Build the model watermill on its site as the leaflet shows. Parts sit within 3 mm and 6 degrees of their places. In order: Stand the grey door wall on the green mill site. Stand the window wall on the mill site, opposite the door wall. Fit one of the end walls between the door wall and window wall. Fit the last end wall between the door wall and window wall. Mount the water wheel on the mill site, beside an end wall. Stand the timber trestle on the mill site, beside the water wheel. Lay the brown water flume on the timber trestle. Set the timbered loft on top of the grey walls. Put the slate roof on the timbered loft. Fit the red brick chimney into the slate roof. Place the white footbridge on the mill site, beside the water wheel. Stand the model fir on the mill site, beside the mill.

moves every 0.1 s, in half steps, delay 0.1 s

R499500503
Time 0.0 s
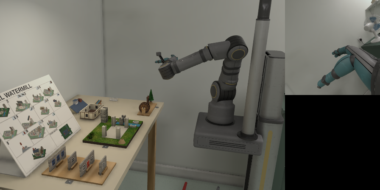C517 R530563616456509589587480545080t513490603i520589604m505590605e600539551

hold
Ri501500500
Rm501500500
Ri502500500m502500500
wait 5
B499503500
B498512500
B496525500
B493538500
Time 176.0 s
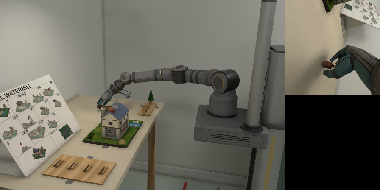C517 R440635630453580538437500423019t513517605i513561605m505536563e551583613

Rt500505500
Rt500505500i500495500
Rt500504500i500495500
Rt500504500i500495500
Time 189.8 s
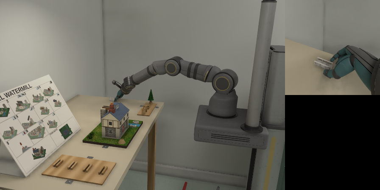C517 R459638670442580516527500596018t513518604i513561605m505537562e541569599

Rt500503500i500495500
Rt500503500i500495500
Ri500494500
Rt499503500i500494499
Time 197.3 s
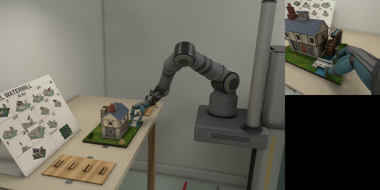C517 R492633573483574435403499525008t514524604i514552605m506537554e545546547

Rt499495500i499510500m500500505
Rt499500500i499503500m499500505
Ri500499500m499500505
Ri500497500
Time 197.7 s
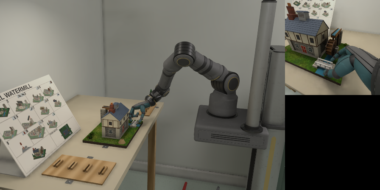C517 R492633573483574435403499525019t513518604i512562605m505537560e545546547

hold
hold
R502490510t500496500i500504500
R505480522t500491500i500508500
R508468532t500492500i500508500
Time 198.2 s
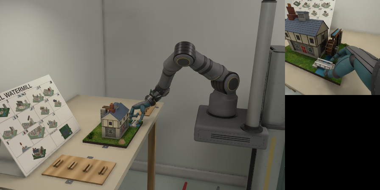C517 R492632574483574435403499525022t513516605i513564605m505537562e545545548

R510462537
R510456537500502500500
R512450541502506499500e517476508
R518446555502516499500e522470505
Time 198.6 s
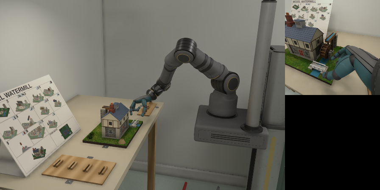C517 R494626580482575436403499526029t513511604i513568605m505537562e546542550

R528444571501526497500e527466506
R537446586502536499500e529464511
R543452595504542498500e527466512
R545460600504544498500e520474511
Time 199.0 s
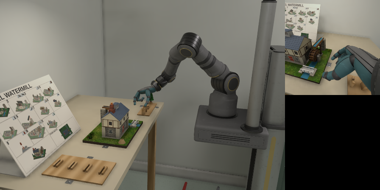C517 R499616592473576440409499541029t513510604i513568605m505537562e551536551

R547466604503546497500
R546470607503546497500
R546474607505546496500e504492518
R546478607505544496500e497498519
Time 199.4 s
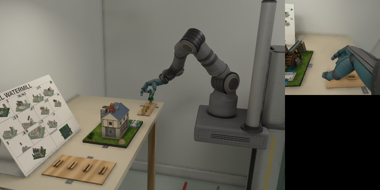C517 R507610611459577451424500564029t513510604i513568605m505537562e554532554

R546482607503544497500e490504522
R544488607503544497500e488508527
R544492607503544497500e485510531
R542498608503544497500e481514535
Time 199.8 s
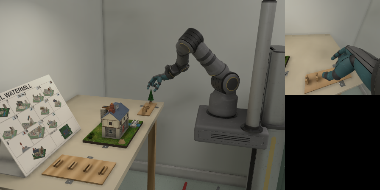C517 R515607630449579465443500582029t513510604i513568605m505537562e553532558

R542504608503544497500e478518539
R535516603502542495500e473524543
R529528592502536495500e472530545
R515534568501524497500e472530541
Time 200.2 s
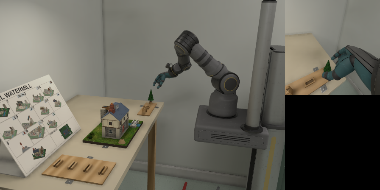C517 R522609649444580480466500594029t513510604i513568605m505537562e549535565

R507538539e479528531
R500526515
R498514505
hold
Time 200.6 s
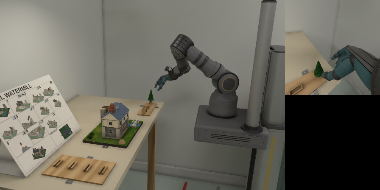C517 R523614656443581484473500596029t513510604i513568605m505537562e546540571

hold
hold
R490512498
R480526496
R473538493
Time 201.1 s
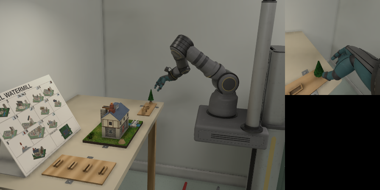C517 R522616656443581484473500596029t513510604i513568605m505537562e545541572

R470540492
R473538493
R475534494e483524497
R480530494e485524496
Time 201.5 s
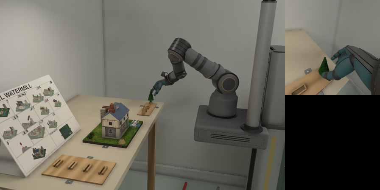C517 R517622654443581484473500596029t513510604i513568605m505537562e543544572

R482526495
R488518497
hold
hold
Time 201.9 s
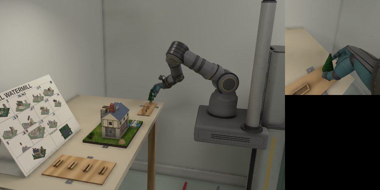C517 R514627653443581484473500596029t513510604i513568605m505537562e541548571

hold
R500498500t500503500i500497500
Rt500506500i500495500
Ri500495500
Rt500505500i500495500
Rt500504500i500495500
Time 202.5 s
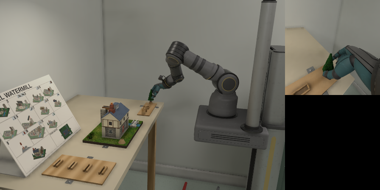C517 R514627653443581484473500596023t513515605i513565605m505537562e541548571

Rt500504500i500495500
Rt500504500i500496500
Rt500504500i500496500
Rt500504500i500495500
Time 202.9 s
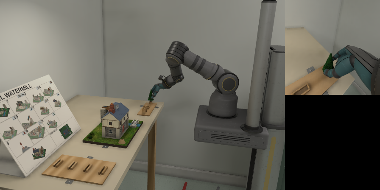C517 R514627653443581484473500596016t513519605i513560605m505537562e541548571

Rt500505500
Rt500502500
Rt500504499i500496499m500500499
R500498500m500500497
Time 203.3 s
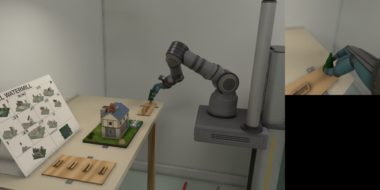C517 R514627653443581484473500596012t513522605i513557606m505537562e541548571

R500486500t500506499i500494499
R499472498t500506499m500500497
R500464480m500500497
R502464455500504500500e523464448
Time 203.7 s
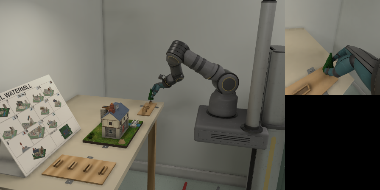C517 R514625653443581484473500596011t513522605i512556606m505537559e541546571

R499468421500508500500e532458415
R494470395500512500500e547454391
R489472378500512500500e568452379
R488476372500514500500e585458378
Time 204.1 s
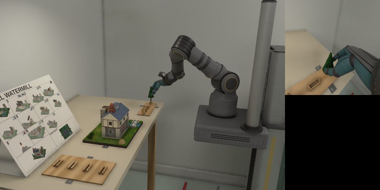C517 R514619642443581487477500597011t513522605i512556606m505537557e547539558

R485478371500514500500e600466382
R483480371500514500500e611472395
R481480370499514498500e619476413
R478480369499514498500
